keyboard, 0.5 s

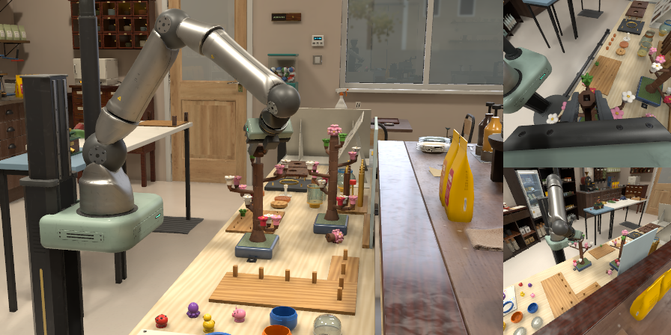R 18 247 1485, -25 63 74, 95 0 31, 26. Camera 526, 0 19 98, 100 0 0

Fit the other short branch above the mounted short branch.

> a1 f18 x5
